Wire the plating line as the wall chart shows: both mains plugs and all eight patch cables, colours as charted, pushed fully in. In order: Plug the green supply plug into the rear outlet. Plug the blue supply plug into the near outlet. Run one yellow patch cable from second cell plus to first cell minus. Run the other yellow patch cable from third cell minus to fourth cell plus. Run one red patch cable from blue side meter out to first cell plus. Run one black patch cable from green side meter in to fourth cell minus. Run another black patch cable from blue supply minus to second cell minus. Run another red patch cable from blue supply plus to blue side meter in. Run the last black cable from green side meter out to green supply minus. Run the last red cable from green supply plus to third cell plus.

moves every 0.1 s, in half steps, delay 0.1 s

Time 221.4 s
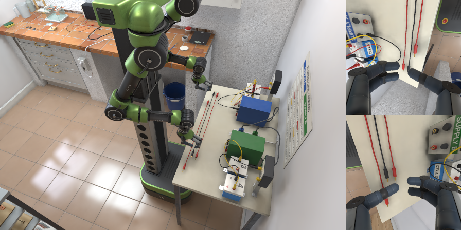C549 R519769426546587484582451470015t500483629i512515631m488515630e425692436 L547762535552585497421550536015t500517629i512485630m488485630e452682552

hold
hold
hold
R501506498501500503500 L510508496502500505500
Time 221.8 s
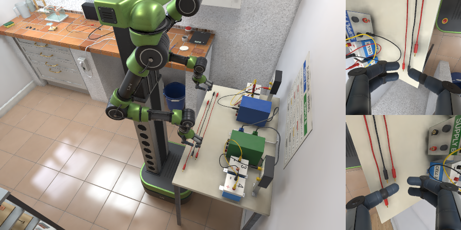C549 R520769427546587483582451470015t500483629i512515631m488515630e425692436 L547763536552585497421549535015t500517629i512485630m488485630e452682552

R503512499503500508500 L524518495504500510500
R504524500505500515500 L550538495509502521500
R506536500508500523500 L574554500513502531500
R509544499510500528500 L588564512512500539500
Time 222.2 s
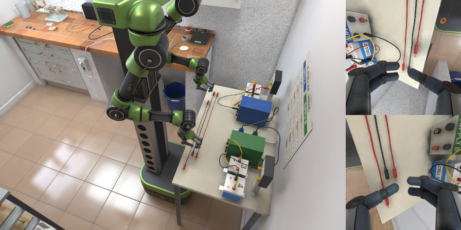C549 R520770427543589484583454469015t500483629i512515631m488515630e427694436 L550765535548588498419545537015t500517629i512485630m488485630e457686551

R509550499511500531500 L589566530510500543500
R510550497511500531500 L577564555502498542500
R508546497511500531500 L560558574496498542500
R508540497511500531500 L539552579491496537500
